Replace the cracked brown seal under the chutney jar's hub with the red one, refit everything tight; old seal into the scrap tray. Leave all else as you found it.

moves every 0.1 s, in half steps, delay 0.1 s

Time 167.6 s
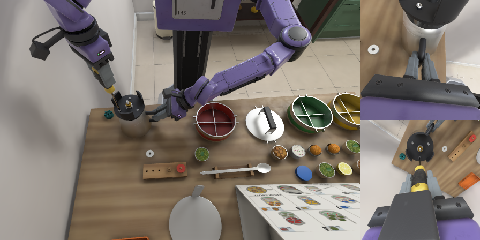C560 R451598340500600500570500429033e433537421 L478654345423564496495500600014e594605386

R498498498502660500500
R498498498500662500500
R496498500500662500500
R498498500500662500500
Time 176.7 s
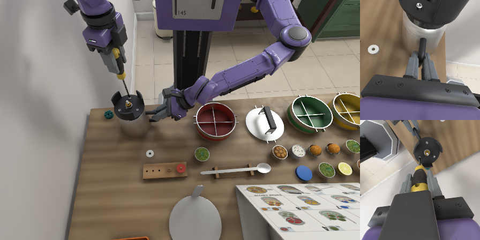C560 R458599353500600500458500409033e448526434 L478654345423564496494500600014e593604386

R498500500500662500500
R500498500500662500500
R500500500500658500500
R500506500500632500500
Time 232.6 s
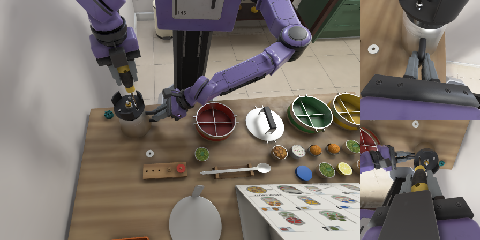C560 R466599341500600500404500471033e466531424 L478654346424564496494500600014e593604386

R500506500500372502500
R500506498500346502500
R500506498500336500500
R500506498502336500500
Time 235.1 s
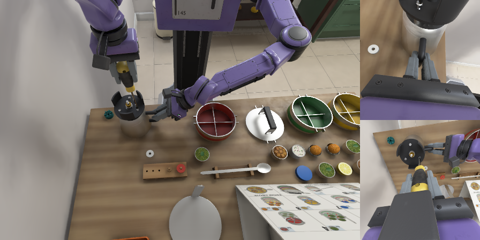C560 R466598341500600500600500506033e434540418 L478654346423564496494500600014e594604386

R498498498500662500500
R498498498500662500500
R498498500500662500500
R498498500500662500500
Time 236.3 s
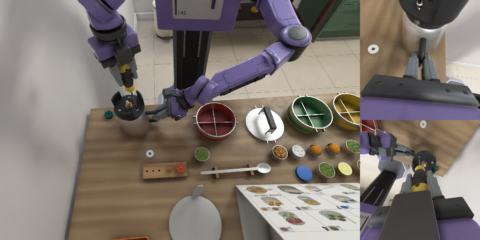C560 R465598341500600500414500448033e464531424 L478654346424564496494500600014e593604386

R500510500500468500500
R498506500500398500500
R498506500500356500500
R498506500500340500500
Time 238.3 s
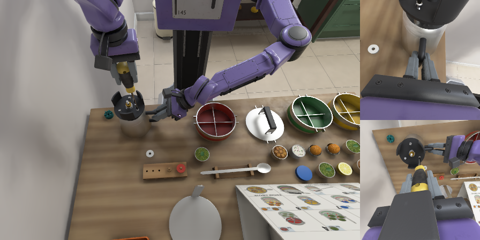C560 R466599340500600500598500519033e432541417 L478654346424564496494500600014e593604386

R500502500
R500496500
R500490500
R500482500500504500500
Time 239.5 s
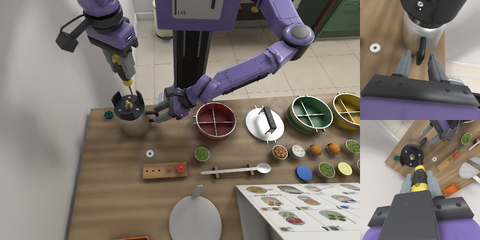C560 R465591340500600500581500442033e442534421 L480652346424564496494500600040e596603386

R504478506500608500500 L566408504
R504488510500604500500 L552394504500502506500
R505494514500612500500 L544376504500502508500
R507498520500626500500e557482526 L540362505500502510500
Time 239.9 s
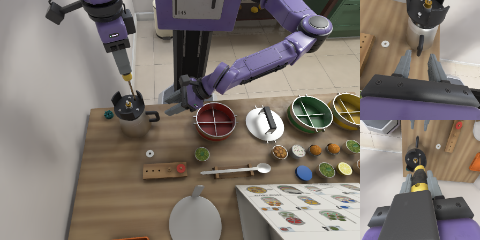C560 R466586341500600500531500405033e450531424 L491639346423563495494500600040e607597389

R509498522500636500500e563484528 L536350505502502512500
R511498524500644500500e565486528 L524350507501504522500
R511498524500646500500e565490526 L478372511500510550500
R509500522502646498500e563492524 L429404515499514578500
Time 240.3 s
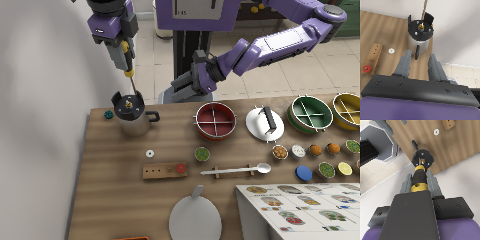C560 R468586344500600500460499408033e459529428 L497616347418558496495500600040e614590392

R509500520500642498500 L395444514501514590500
R507500518500636498500e547496522 L384474510501512586500
R507500518500616500500e527498519 L388494506502506564500
R505500516502592500500e518498513 L394502506500502544500
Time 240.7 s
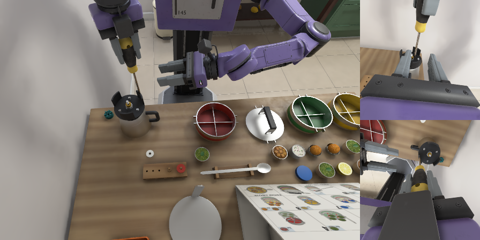C560 R469586348500600500407500464033e469527432 L484603349402520504503499600040e608607391

R502498512502558500500e510498508 L406502507
Re506500502 L422502505
R502500502500510500500 L448502504
R502500500
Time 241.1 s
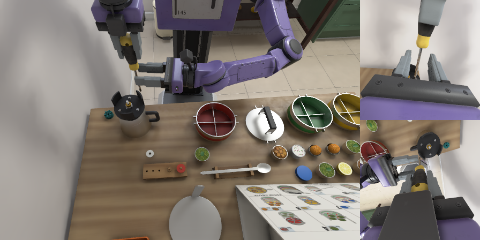C560 R470586350500600500400500504033e471527434 L469603350400501505505500600040e594618390

hold
hold
hold
hold
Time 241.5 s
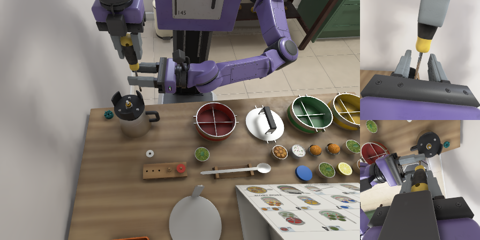C560 R470586350500600500400500505033e471527434 L465603350400501504504500600040e592619389

hold
hold
L502502498
hold
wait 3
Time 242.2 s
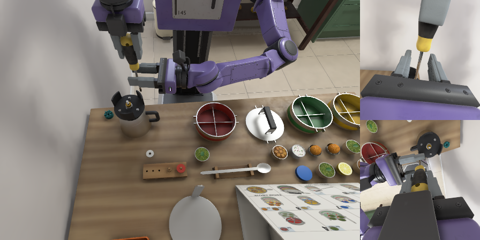C560 R470586350500600500400500505033e471527434 L465604350400501504504500600040e592619389

L500500500500502500460
hold
hold
hold
hold
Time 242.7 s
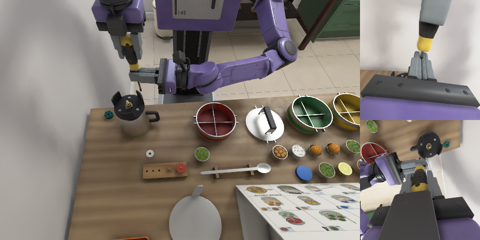C560 R470586350500600500400500505033e471527434 L465604350400501505505500600005e591619389

hold
hold
hold
R500498500500500500517
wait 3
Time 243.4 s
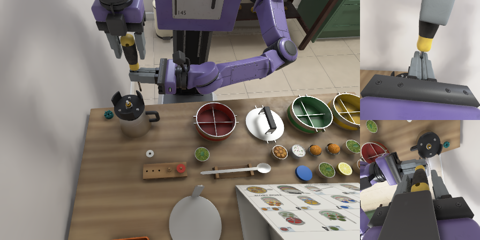C560 R470586350500600500400500505050e471527434 L465604350400501505505500600005e591619389

R499502484 L506498512
R496502456 L513496534
R484516439500488500500 L535492541
R468538447500470500500 L563488528
R451572472500450500500 L596482507
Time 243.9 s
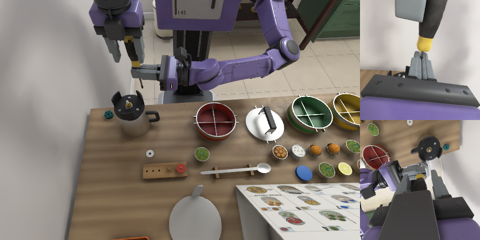C560 R469586345500600500400500504050e470529429 L467603354400501505505500600005e595619390

R440600500498434500500 L622474492
R445622516498428500500 L641468487
R461636519498430500500 L653466484
R479632515498440500500 L655468482e598488552
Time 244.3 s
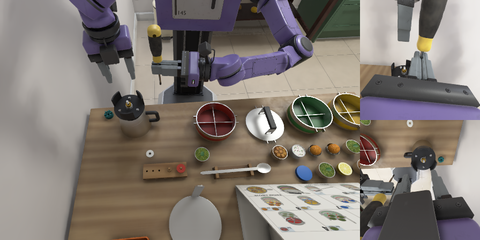C560 R461600342500600500404500473050e463531425 L484600354400501505505500600005e609619394

R492614510500452500500 L653468480e592482553
R498582508500468502500 L637472483
L611474488
R500518504 L576482493
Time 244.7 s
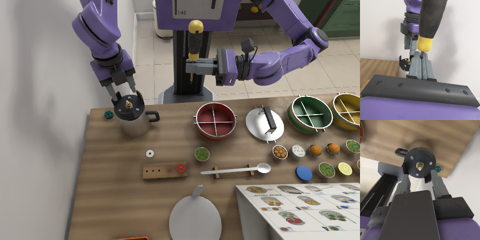C560 R458619344500600501416501446050e459532421 L508595351400501505505500600005e624617402

R500504502498498500500 L544488496
hold
hold
L500500500
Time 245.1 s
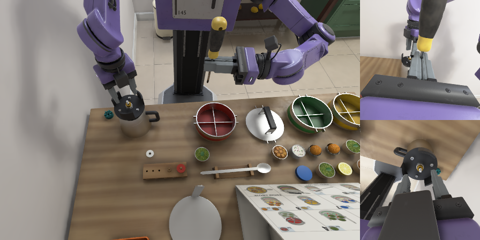C560 R458622344500600500417500444050e459532421 L518593350400501505505500600005e628615406

R500500500
hold
hold
R498520500500500500480
R498542500
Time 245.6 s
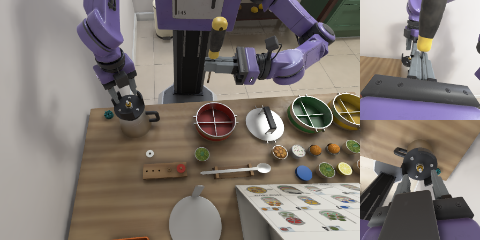C560 R458622344500600500417500444050e459532421 L518593350400501505505500600005e628615406

R498562500
R500566500
R500562500
R500550500
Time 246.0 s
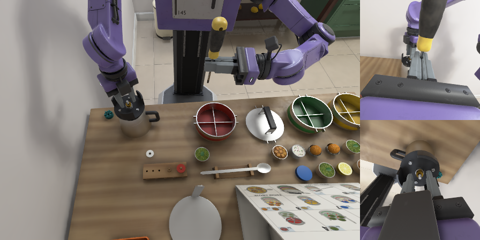C560 R458631344500600500417500444030e459534418 L518593350400501505505500600005e628615406

R500532502
R500516500500500500500
hold
hold
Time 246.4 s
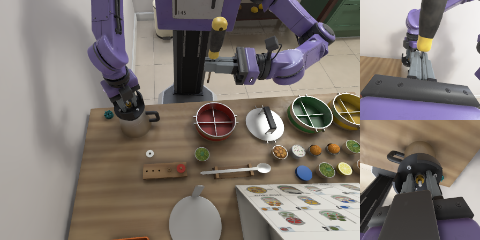C560 R458636344500600500417500444030e459536416 L518593350400501505505500600005e628615406

hold
R500498500500500500470
hold
hold
hold
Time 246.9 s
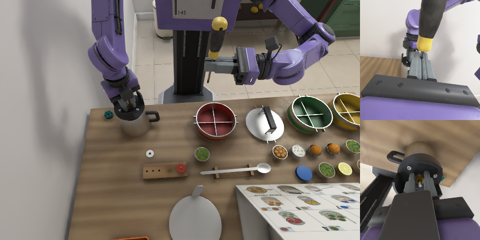C560 R458636344500600500417500444020e459536415 L518593350400501505505500600005e628615406

R500496500
R500480500e506494508
R500462502e505488516
R500444502e505484522
R500436502
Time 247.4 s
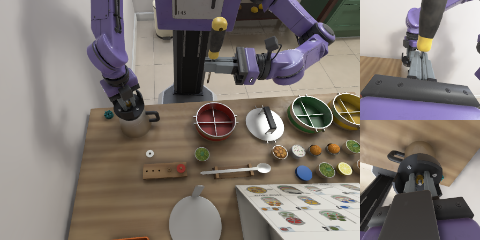C560 R458634344500600500417500444020e460536416 L518593350400501505505500600005e628615406

R500436500
R500444500
R500462500
hold
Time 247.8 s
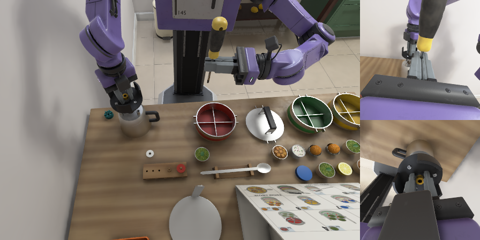C560 R458624344500600500417500444020e460533420 L518593350400501505505500600005e628615406

hold
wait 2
R498498498
R498498496
R497498486
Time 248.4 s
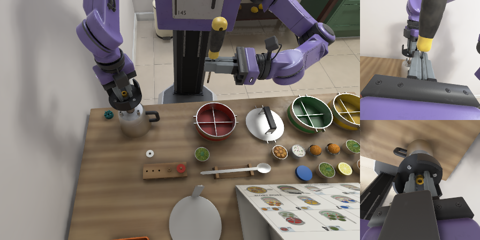C560 R458622344500600500417500444020e460533421 L518593350400501505505500600005e628615406

R493500476
R489504460
R484508445
R480516431
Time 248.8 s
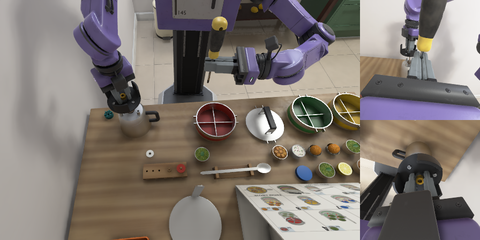C560 R457622341500600500417500444020e459534418 L518593350400501505505500600005e628615406

R479524421
R477532415
R477536413
R479538417
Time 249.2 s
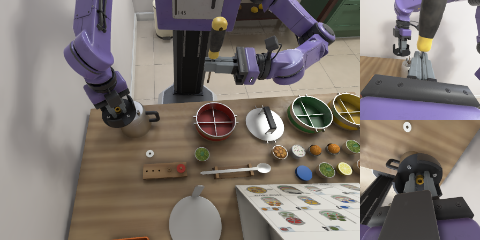C560 R454625329500600501417500444020e457543408 L518593350400501505505500600005e628615406

R481540425
R484540439
R488540454
R491538470
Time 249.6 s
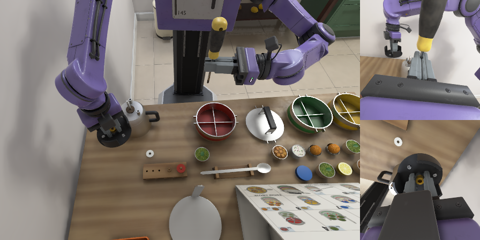C560 R451632317500600501417500444020e455556398 L518593350400501505505500600005e628615406

R495538484
R498538492
R500538498
R500540500
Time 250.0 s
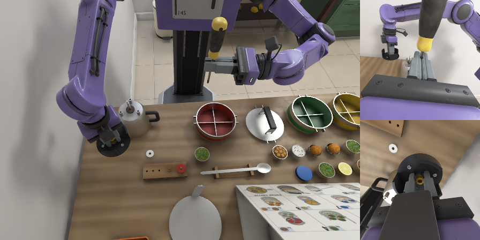C560 R450638313500600500417500444020e454563394 L518593350400501505505500600005e628615406

R500538500
R500540502
R500538502
R500538502
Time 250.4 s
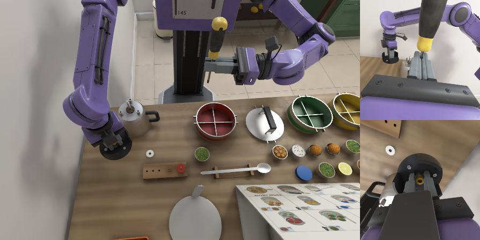C560 R450644313500600500417500444020e454566393 L518593350400501505505500600005e628615406

R500538500
R500540500
R500538500
R500538500
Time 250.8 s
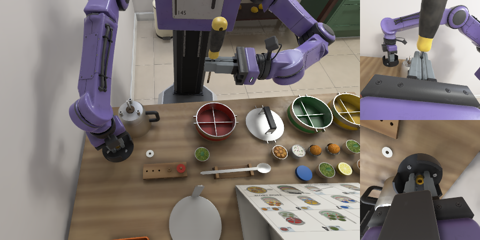C560 R450651313500600500417500444020e454569392 L518593350400501505505500600005e628615406

R500538500
R500538500
R500538500
R500536500
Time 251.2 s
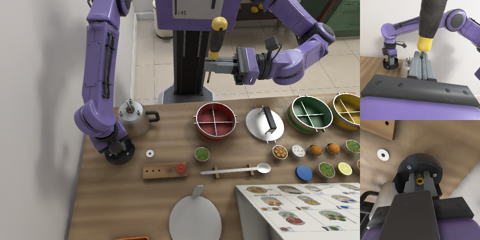C560 R450657313500600500417500443020e454572391 L518593350400501505505500600005e628615406

R500530502
R500524502
R500516500
hold
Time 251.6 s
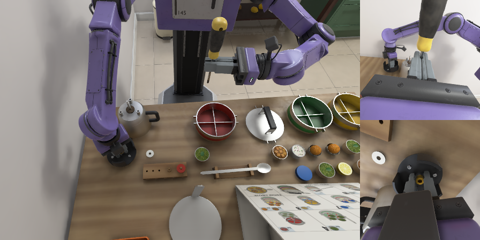C560 R450663313500600500417500444020e454575390 L518593350400501505505500600005e628615406

R500504500
hold
hold
hold
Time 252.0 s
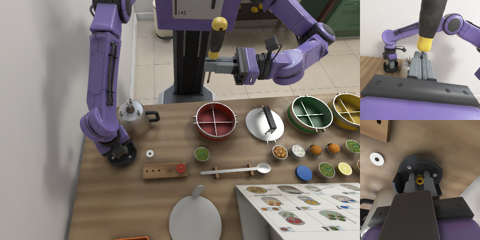C560 R450664313500600500417500444020e454576390 L518593350400501505505500600005e628615406

R500500502500500500510
hold
hold
hold
R500484500
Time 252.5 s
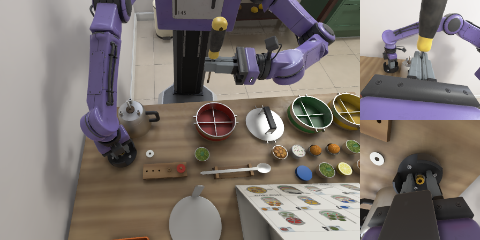C560 R450664313500600500417500444030e454576390 L518593350400501505505500600005e628615406

R500456500
R502418502
R502384506500502500500
R507368522500512500500
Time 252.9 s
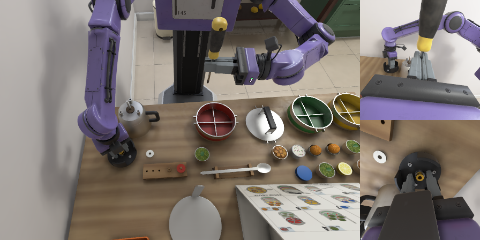C560 R450659313500600500418500443030e454573391 L518593350400501505505500600005e628615406

R512364544500524500500e516390551
R519376575500538500500e528374569
R524392601502550500500e537368587
R530412619502558500500e542376600
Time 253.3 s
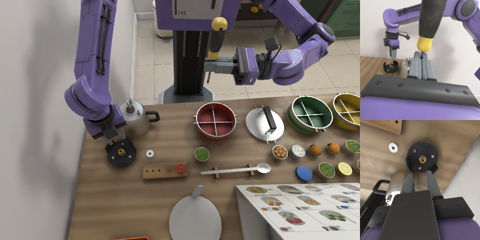C560 R451638318500600499412500452030e456556398 L518593350400501505505500600005e628615406

R529432627502560500500e546390604
R528454619502552500500e544414598
R522474601502540498500e539438579
R515490573502526498500e528464555 L500500500500498500500
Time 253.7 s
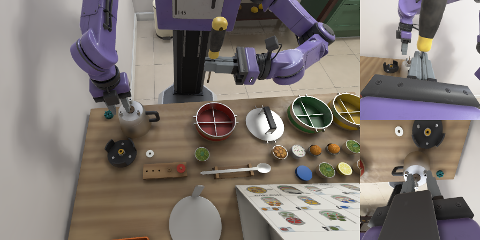C560 R456626336500600499402499481030e463538414 L518593350400501505505500600005e628615406

Re515482531
R503502518502508500500
hold
hold
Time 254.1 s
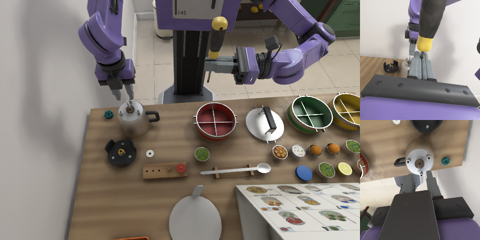C560 R458624345500600499400500492030e466533421 L518593350400501505505500600005e629615406

hold
R500524500500498500509
R500548500
R500572500
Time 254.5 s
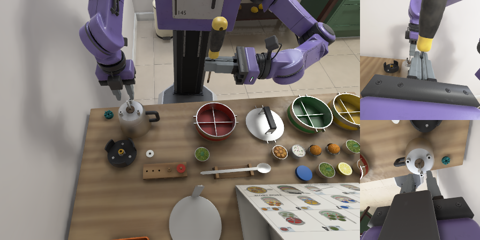C560 R458626346500600500400500493039e467533421 L518593350400501505505500600005e629615406

R500580498
R500576500
R500562500500502500500
R500540500
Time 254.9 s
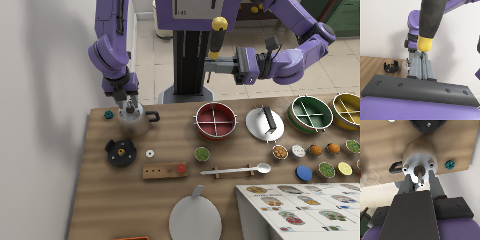C560 R458638346500600500400500492039e467537416 L518593350400501504504500600005e629615406

hold
hold
hold
hold
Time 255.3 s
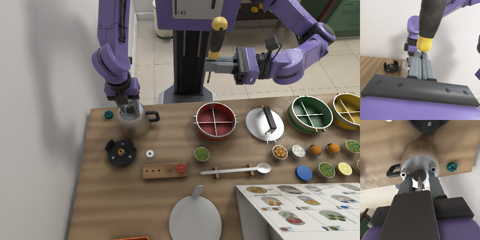C560 R458642345500600500400500493039e466539414 L518593350400501504504500600005e629615406

R500500500500500500486
hold
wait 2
R500494500
R500466500
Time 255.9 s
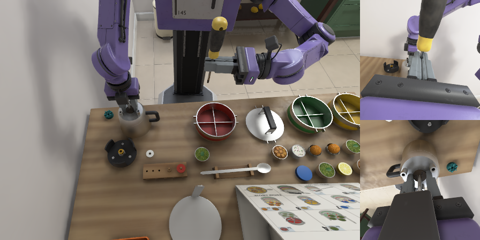C560 R458642345500600500400500493029e467539414 L518593350400501505505500600005e629615406

R500430500
R500394500
R496376500
R480384489496504500500
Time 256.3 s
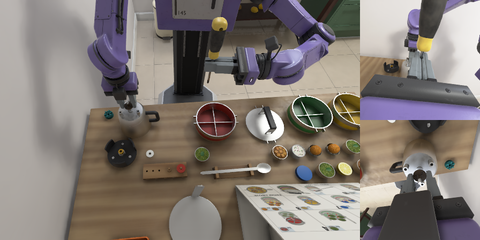C560 R458634345500600500400500493029e466536417 L518593350400501505505500600005e629615406

R459404476492508502500
R429432457484512503500
R408452445480516505500 L498500498
R404466442478516505500
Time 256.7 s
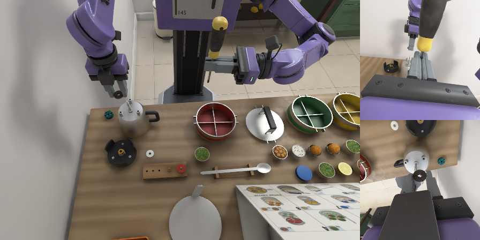C560 R453617342499600496400499496029e464532422 L518593350400501504504500600005e629615406

R416474451482514503500
R445484468486510503500
hold
hold
